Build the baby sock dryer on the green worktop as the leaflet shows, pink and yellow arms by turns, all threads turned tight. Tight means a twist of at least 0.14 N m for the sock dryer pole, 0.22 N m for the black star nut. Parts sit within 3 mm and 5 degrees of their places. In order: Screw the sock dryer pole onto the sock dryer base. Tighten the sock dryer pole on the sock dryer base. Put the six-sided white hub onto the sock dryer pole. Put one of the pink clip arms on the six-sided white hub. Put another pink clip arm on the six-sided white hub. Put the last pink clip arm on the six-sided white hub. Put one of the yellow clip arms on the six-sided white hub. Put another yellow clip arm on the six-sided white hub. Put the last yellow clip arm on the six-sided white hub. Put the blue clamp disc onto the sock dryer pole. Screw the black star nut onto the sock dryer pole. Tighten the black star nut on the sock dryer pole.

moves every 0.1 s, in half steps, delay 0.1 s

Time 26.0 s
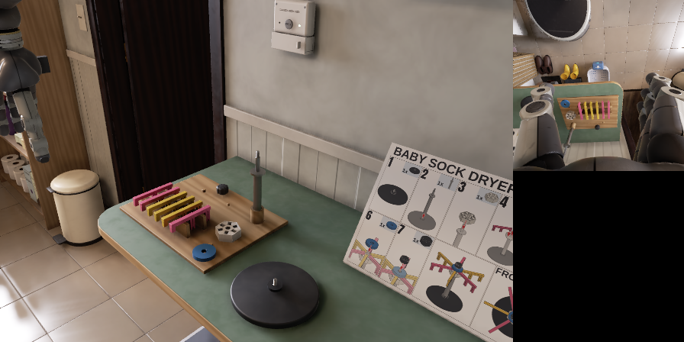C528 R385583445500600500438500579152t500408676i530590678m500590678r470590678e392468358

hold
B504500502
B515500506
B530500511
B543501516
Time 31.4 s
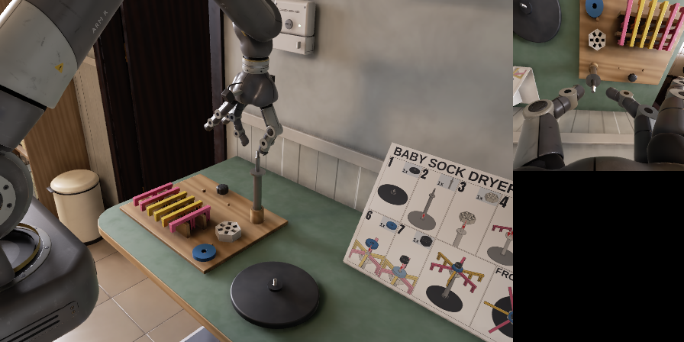C528 R497602485496600503426495567042t500463675i530622659m500528677r470622659e460488404

Ri500503497r500503497
hold
hold
R504514501i500504496r500504496
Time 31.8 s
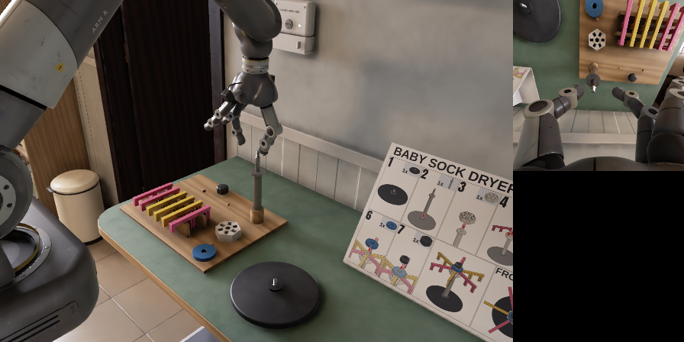C528 R497602485496600503426495567050t500462675i530622659m500535678r470622659e460488404

R511534503
R518560503
R518584503
R513586501
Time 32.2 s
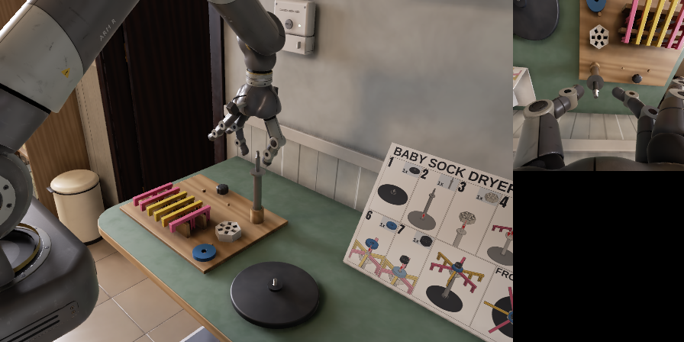C528 R500614485496600503426495567050t500462675i530622659m500535678r470622659e464495408

R504574501
R499554498502500499500
R499536498
R500518500
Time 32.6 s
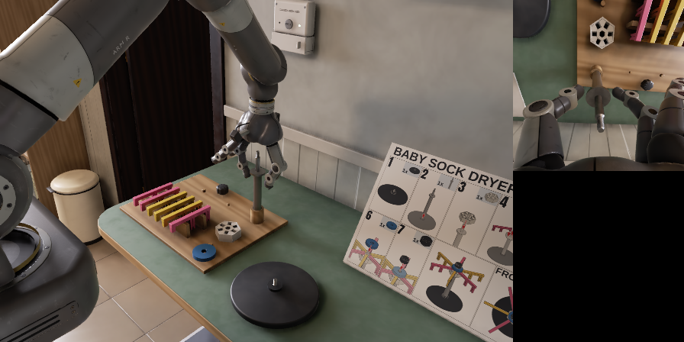C528 R500626485496600503426495567050t500462675i530622659m500535678r470622659e467500411

R500506500
hold
hold
Ri500502498m500499500r500503498
Rt500504500m500495500
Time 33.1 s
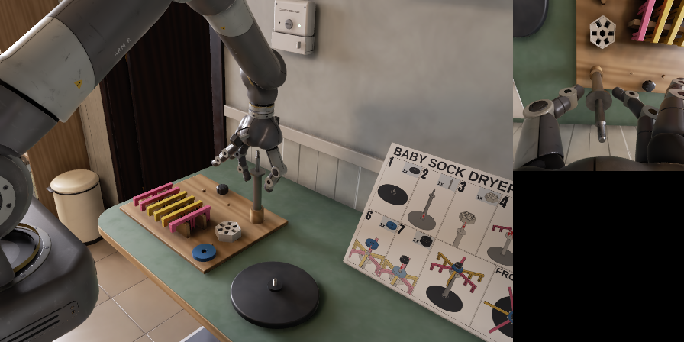C528 R501628486496600504426495567050t500462675i530622659m500535678r470622659e467501411

hold
Rt500504500i500503497m500495500
Rt500504500m500495500
Rt500504500m500495500
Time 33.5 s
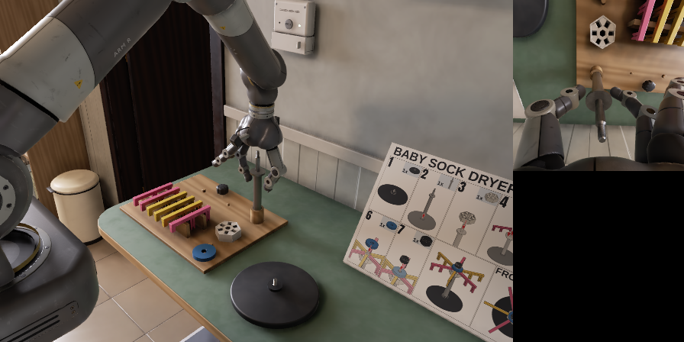C528 R501628486496600504426495567042t500465675i530621660m500531678r470624657e467501411

Rt500504500m500495500
Rt500504500m500495500
Rt500504500m500495500
Rt500504500m500496500
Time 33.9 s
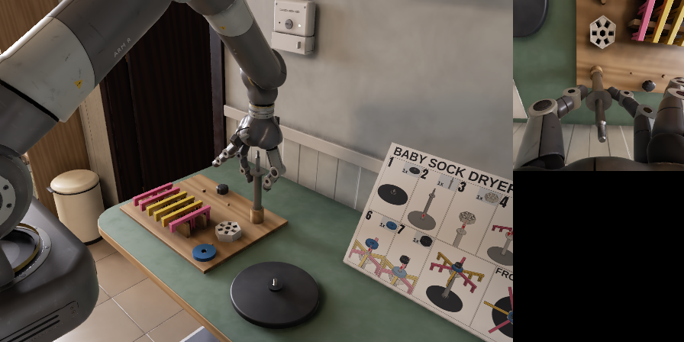C528 R501628486496600504426495567031t500470675i530621661m500524678r470625657e467501411

Rt500504500m500495500
Rt500504500m500495500
Rt500504500
Rt500504500m500495500
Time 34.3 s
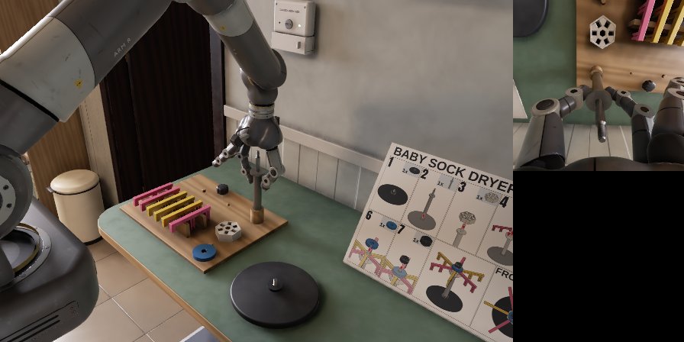C528 R500628486496600504426495567022t500474675i530621661m500519678r470625657e467501411

Rm500500501
R500500500500502500500m500494498r500499501
Rt500508497i500501499m500484493r500494505
Rt500514495i500497503m500475488r500493506
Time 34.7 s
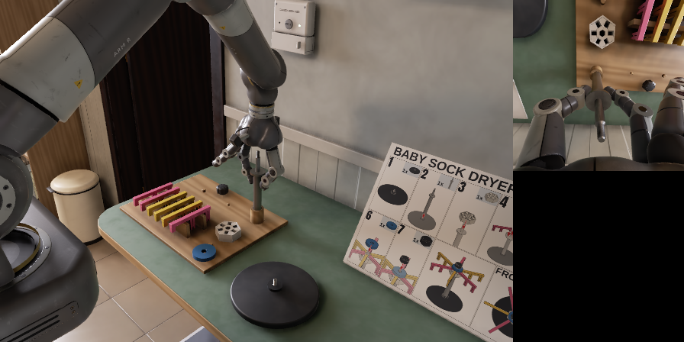C528 R500628486496600504426495567018t500476676i530620661m500517678r470623658e467501411

Rt500515494i500493505m500475488r500492506
R500494500t500516494i500492506m500475489r500492506
R500470500i500493505r500492506
R501440496500498500500i500492505r500492505
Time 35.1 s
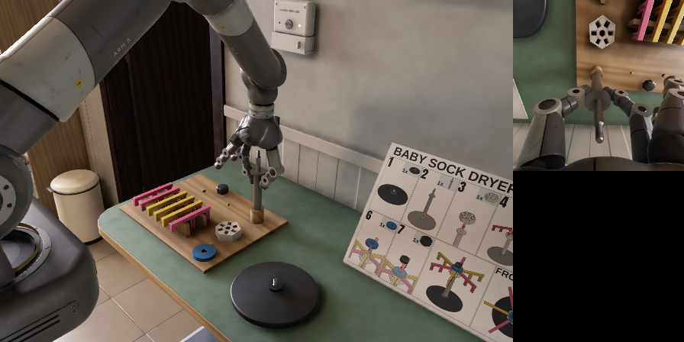C528 R500627486496600503426495567016t500477675i530613667m500516677r470615665e467501411

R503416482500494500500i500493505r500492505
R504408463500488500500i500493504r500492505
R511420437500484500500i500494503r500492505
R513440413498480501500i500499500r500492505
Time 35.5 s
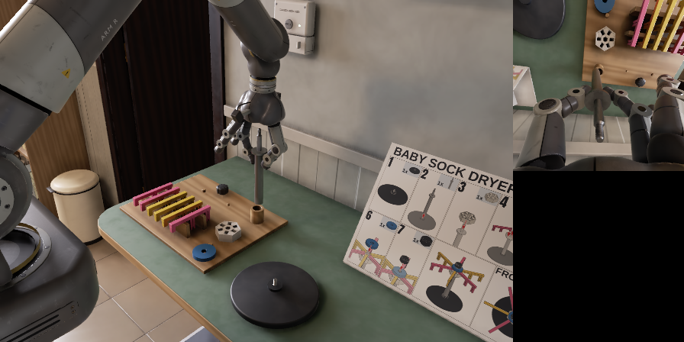C528 R501609480496600504422495562016t500477675i530605672m500516678r470606671e464491404

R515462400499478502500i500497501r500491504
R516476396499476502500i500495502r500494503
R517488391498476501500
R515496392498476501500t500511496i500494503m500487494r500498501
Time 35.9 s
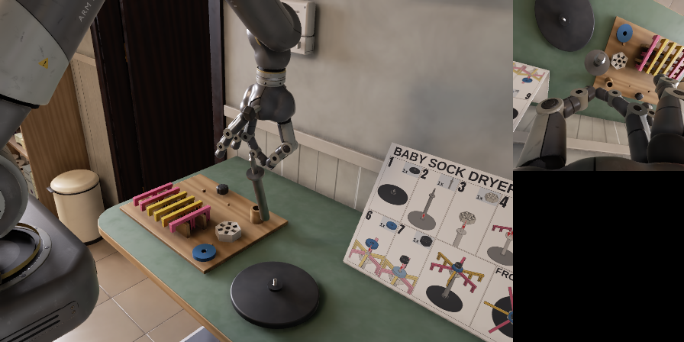C528 R505602458496600503412494548000t500484673i530600674m500503672r470596675e462480388

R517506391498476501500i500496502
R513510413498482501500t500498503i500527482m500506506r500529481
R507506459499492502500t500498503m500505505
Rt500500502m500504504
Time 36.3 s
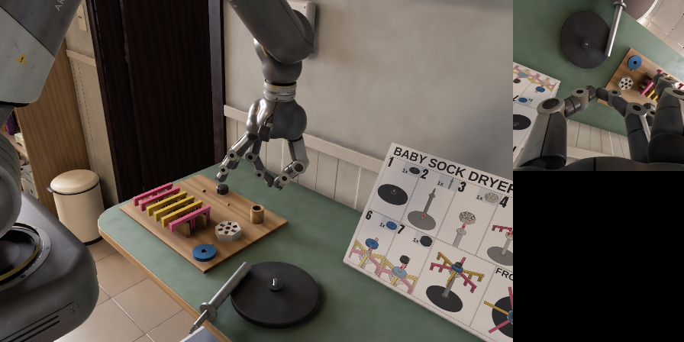C528 R508602437495600503406494534000t500483675i530616664m500506677r470617664e460474376

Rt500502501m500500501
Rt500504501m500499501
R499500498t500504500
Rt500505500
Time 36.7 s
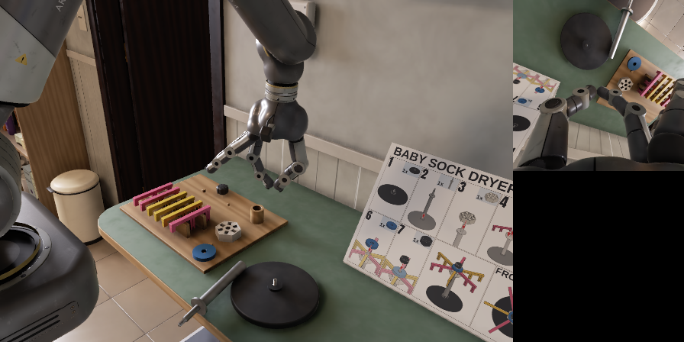C528 R508603438494600502406494534000t500486676i530624657m500507678r470625657e460474376

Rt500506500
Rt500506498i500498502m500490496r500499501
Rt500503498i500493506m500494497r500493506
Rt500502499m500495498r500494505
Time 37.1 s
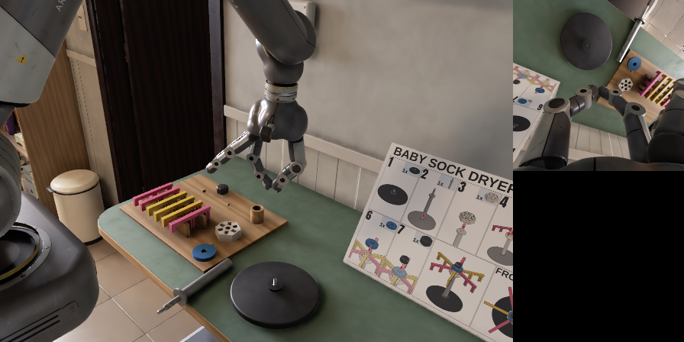C528 R507603438494600502406494534000t500488676i530624658m500507679r470624657e460474376

Rt500503499m500495498
Rt500504499i500495503m500495498r500497502
Rt500503499i500496503m500496498r500496503
R483500492500502500500t500499499i500499501m500500499r500499501
R460502484500506500500t500490500i500505496m500511500r500504497
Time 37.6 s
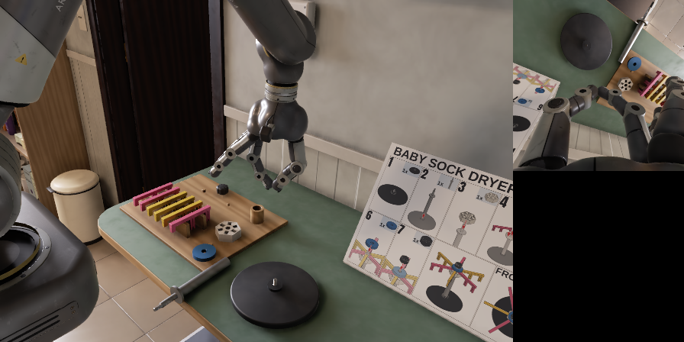C528 R507603438494600502406494534000t500488676i530615665m500507679r470617663e460474376

R430510474500510500500t500482500i500509493m500520500r500508493
R407522466500516500500t500483500i500508493m500520500r500507494
R402540461499520498500
R406556462500520500500
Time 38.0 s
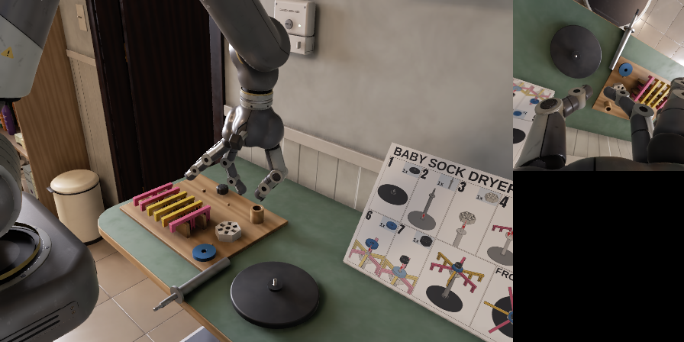C528 R491607431495600502410495543029t500473676i530623658m500525678r470623658e450469373

R416570468500520500500i500504496m500502500
R425582471500520500500i500505496
R437588476500520500500
R448588479500518500500i500504496
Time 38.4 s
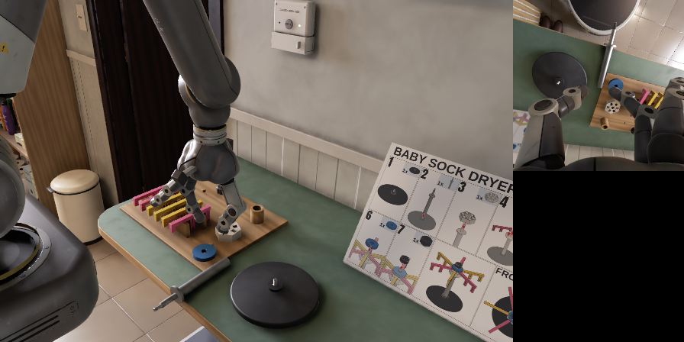C528 R472623424496600503418495557036t500469676i530623659m500529678r470625657e450471379

R458578485500514500500i500501499
R470564488502510499500
R479544491502506499500
R488528493500504500500
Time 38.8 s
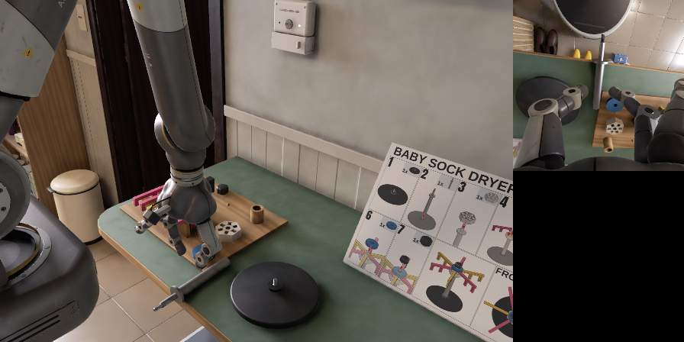C528 R465638421497600503424495565036t500469676i530625657m500529678r470625657e454476388

R495514497
hold
hold
hold
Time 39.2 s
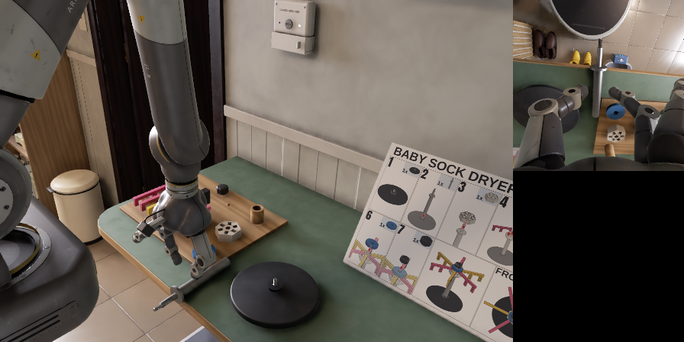C528 R463642421497600503425495566036t500469676i530625657m500529678r470625657e455478392

hold
R501526502
R501550504500502500500
R501560504
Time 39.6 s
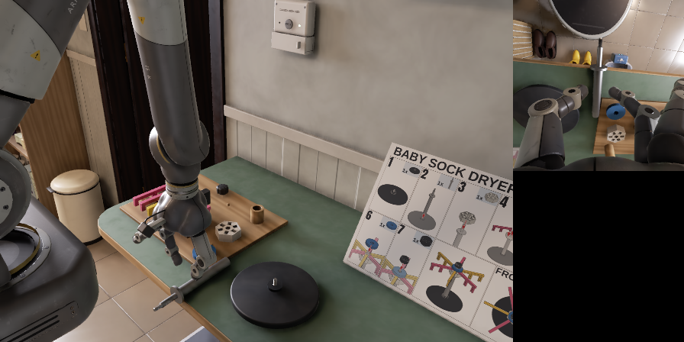C528 R463646421497600503425495566036t500469676i530625657m500529678r470625657e458483397

R499556502
R499542498
R499526498
hold
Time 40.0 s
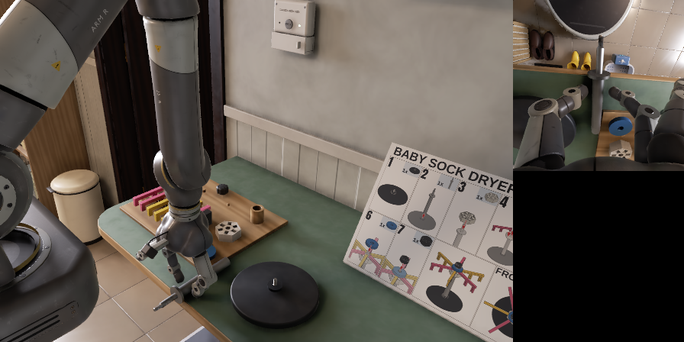C528 R463656421496600503426495567036t500469676i530625657m500529678r470625657e461490404

R498510501
hold
hold
Rt500503501m500495500
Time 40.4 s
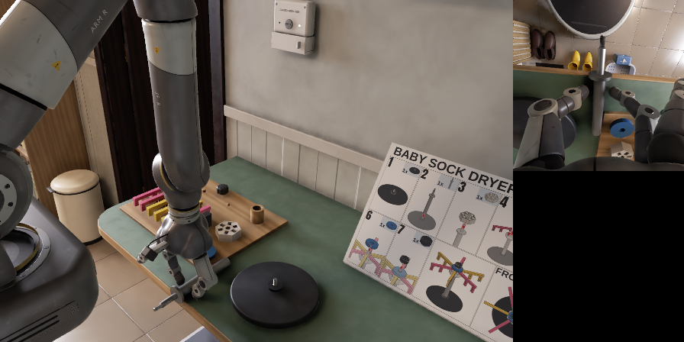C528 R463657421498600503426497567035t500470675i530625657m500529678r470625657e460490406

hold
Rm500495500
Rt500503501m500495500
Rt500504501m500495500
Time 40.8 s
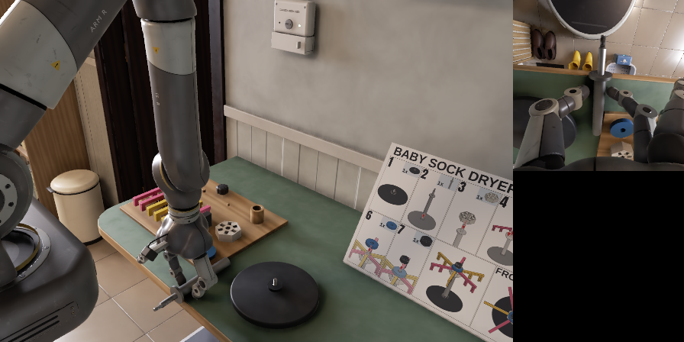C528 R464657421498600502426497567029t500472675i530625657m500524678r470625657e460490406

Rm500495500
Rt500504500m500494500
Rt500505500m500495500
Rt500505500m500494500
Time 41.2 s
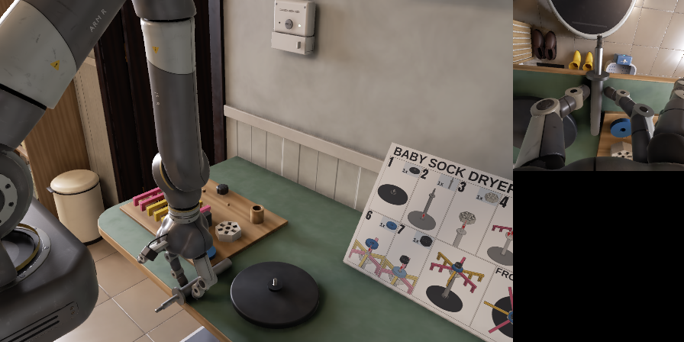C528 R464656421498600502426497567022t500472676i530625657m500518678r470625657e459490406

Rm500494500
Rm500499500
Rt500502500m500497499
Rt500505499i500498502m500493497r500498502
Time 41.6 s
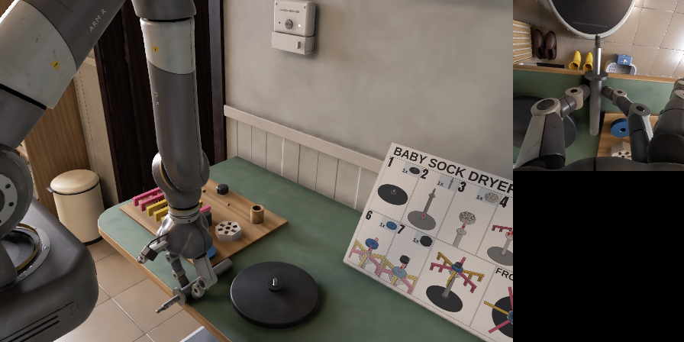C528 R464656421498600502426497567019t500472676i530625657m500515679r470625657e459490406

Rt500508497i500494505m500489495r500494505
Rt500509497i500493506m500487495r500493506
Ri500492506r500492506
Ri500492506m500490496r500492506
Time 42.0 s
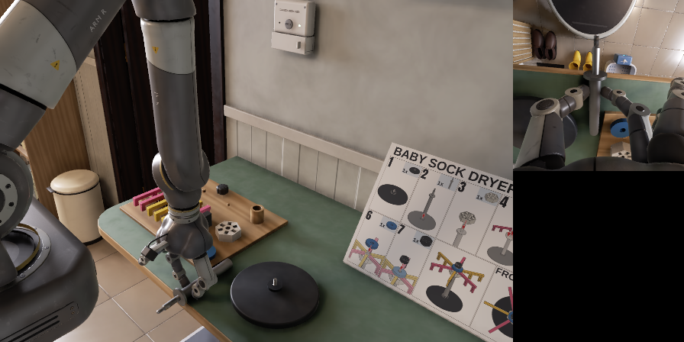C528 R464657421498600502426497567017t500472676i530620661m500513678r470620661e459490406

Ri500492506r500492506
Ri500492505r500492505
Ri500492505r500492505
Ri500492505r500492505
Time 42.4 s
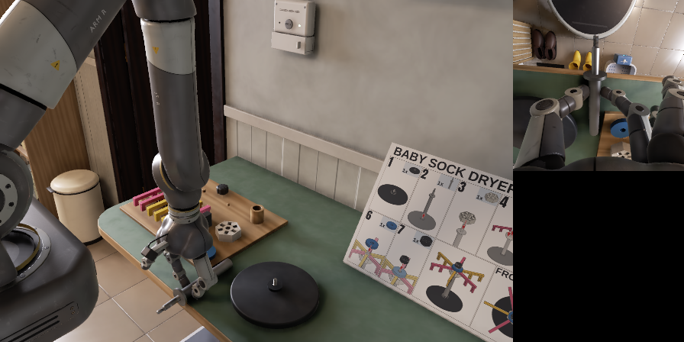C528 R464657421498600502426497567017t500472675i530609669m500512678r470609669e459490406

R497500503t500508499i500492505m500492497r500492505
R500484506t500507499i500492504m500494498r500492504
R504466507t500505499i500496502m500495498r500497502
R506456507i500499500
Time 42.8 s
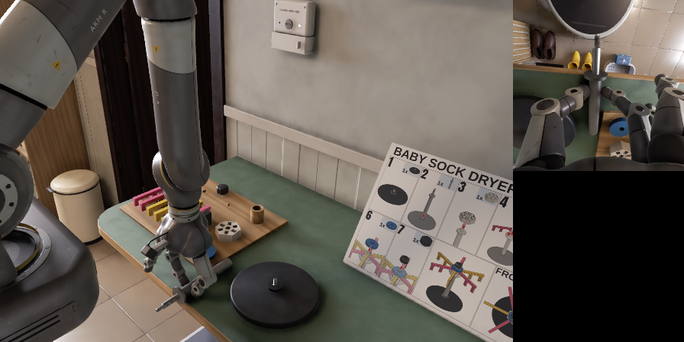C528 R463655422497600503426496567017t500473676i530601674m500513678r470601674e460489404

R511454509t500504499i500504498m500495498r500503498
R513456515i500506497r500504497
R515460517t500503499i500507496m500496498r500506496
R516464518t500502499i500506496m500498499r500507496
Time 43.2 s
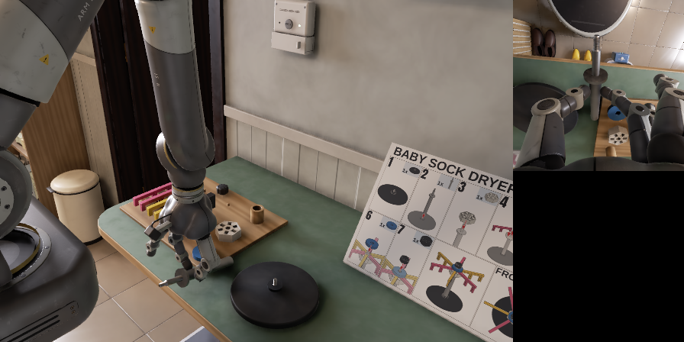C528 R466646424497600503426495567013t500475676i530602673m500511677r470602673e458482396

R519466522t500502500i500505497m500499500r500506497
R516474518t500503501i500519486m500499502r500519486
R508488508
Rt500504500m500498501
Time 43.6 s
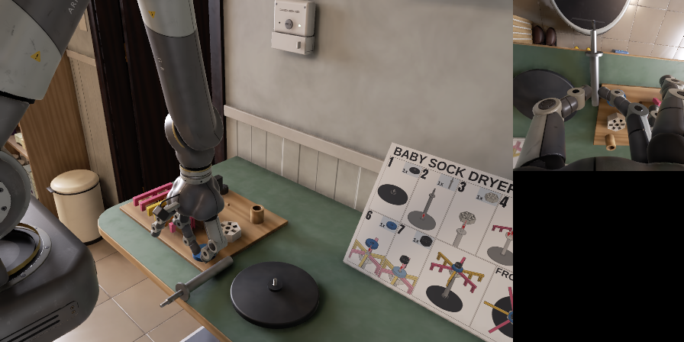C528 R469638428497600503426495567008t500477675i530612667m500509677r470612667e456478390

Rt500505500
R500500500t500505500i500501499
Rt500498500m500512500
Rt500488500m500520500
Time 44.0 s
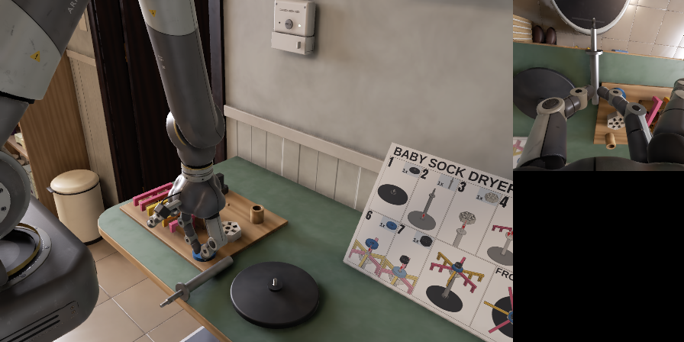C528 R469638428497600503426495567002t500482676i530625657m500507678r470625657e456478390

Rt500487500m500520500
hold
hold
hold
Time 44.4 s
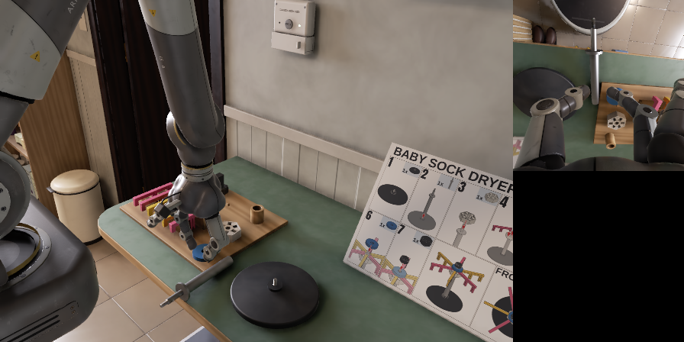C528 R469638428497600503426495567034t500471676i530624657m500527678r470625657e456478390

hold
hold
R498504494
R490520480499496498500
R485540469501492498500
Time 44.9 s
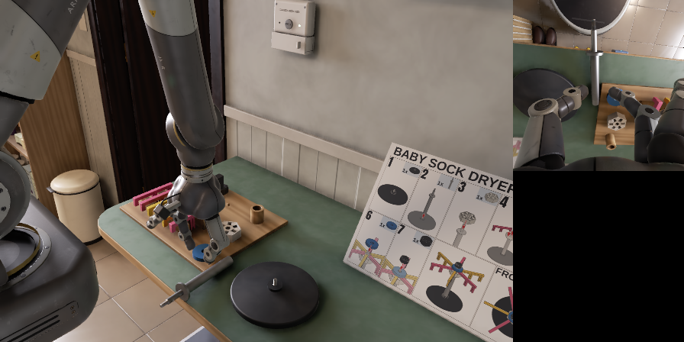C528 R469640426497600503425496566036t500469676i530625657m500528678r470625657e457479391

R483558468501492498500
R488564472
R494552487499498498500
R499534496
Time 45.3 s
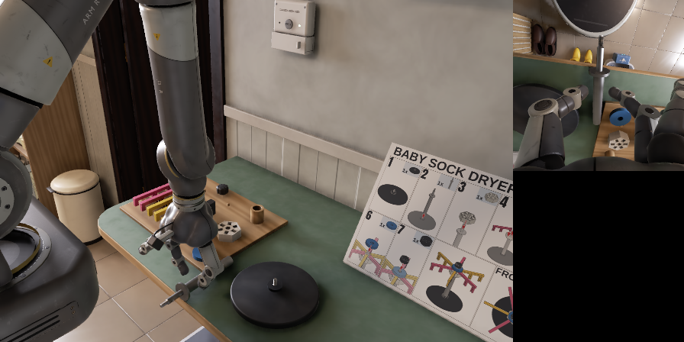C528 R466652421498600503422496563036t500469676i530625657m500528678r470625657e460486401

R500522500
R500516500
R500510500
hold
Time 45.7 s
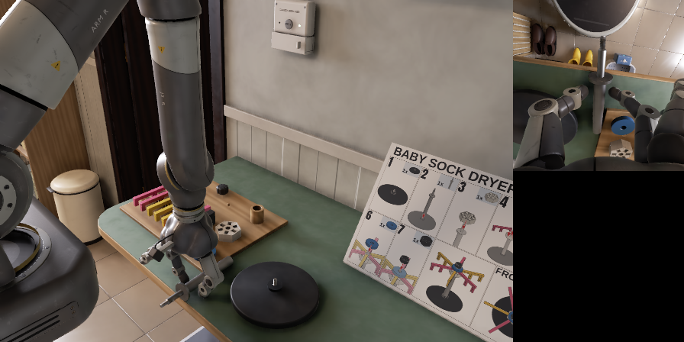C528 R466656421498600503422497563036t500469676i530625657m500528678r470625657e461489404

hold
Rt500502500m500499500
Rt500505500m500495500
hold
Rt500505500
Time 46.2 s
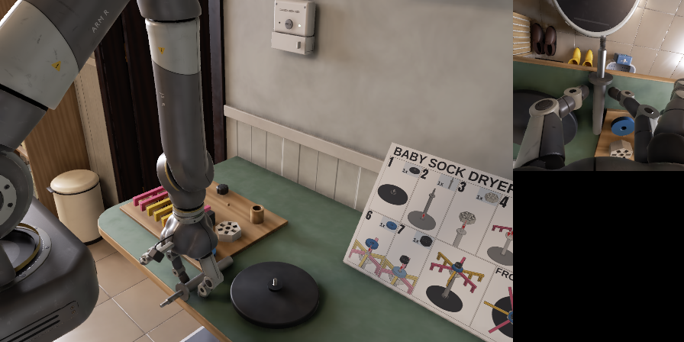C528 R466656421499600503422497563031t500472676i530625657m500526678r470625657e461490404

Rt500505500m500495500
Rt500505500
Rt500505500m500495500
Rt500505500m500495500
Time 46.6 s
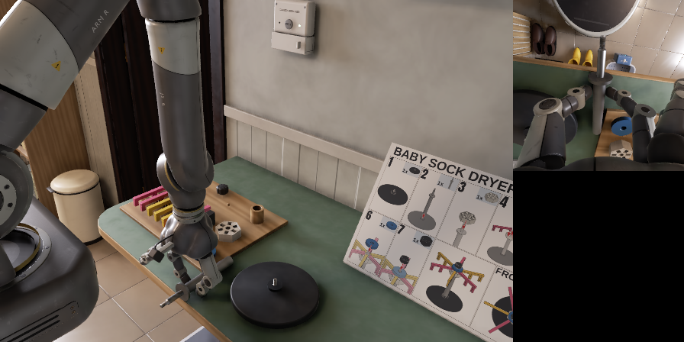C528 R466656421499600503422497563021t500477676i530625657m500521678r470625657e461490404

Rt500505500m500500501
Rt500502499i500499501m500496498r500499501
Rt500504498i500494505m500491496r500494505
Rt500505497i500493506m500486494r500493506
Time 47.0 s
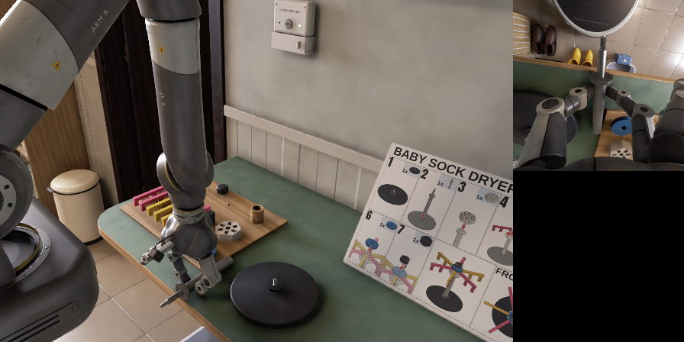C528 R466656421499600503422497563018t500480676i530624657m500521678r470624657e461489404

Ri500493506m500488496r500493506
Rt500507497i500492506r500492506
Ri500492506r500492506
Ri500492506r500492506
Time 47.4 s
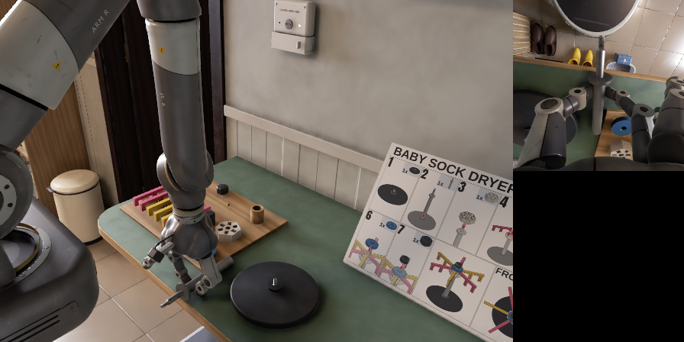C528 R466656421499600503422497563017t500479675i530615665m500519678r470615665e461490404

Rt500507498i500492505r500492505
R500498500i500492505r500492505
R501486502t500505499m500492498r500493504
R504468505t500504499i500494503m500493498r500493504
